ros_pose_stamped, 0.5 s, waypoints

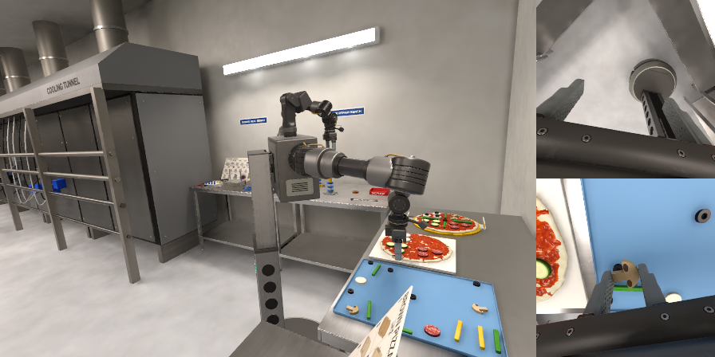R 368 -377 90, 0 0 -100, -45 -89 0, 35. L 378 414 411, 0 0 -100, 0 -100 0, 110. Base. Camera -178 -1303 624, 8 98 -20, 99 -10 -8
right_pose: {position: {x: 0.3684, y: -0.3768, z: 0.0904}, orientation: {x: 0.972, y: -0.233, z: -0.001, w: 0.002}}
right_gripper: {position: 0.0353}
left_pose: {position: {x: 0.3779, y: 0.4143, z: 0.4114}, orientation: {x: -1.000, y: 0.000, z: 0.000, w: 0.000}}
left_gripper: {position: 0.1100}
base: {forward: 0.0000, left: 0.0000, turn_left: 0.000}

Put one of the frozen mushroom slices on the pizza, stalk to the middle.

right_pose: {position: {x: 0.4796, y: -0.3138, z: 0.0954}, orientation: {x: 0.994, y: 0.114, z: -0.001, w: -0.001}}
right_gripper: {position: 0.0349}
left_pose: {position: {x: 0.3784, y: 0.4145, z: 0.4111}, orientation: {x: -1.000, y: 0.000, z: 0.000, w: 0.000}}
base: {forward: 0.0001, left: 0.0000, turn_left: 0.000}
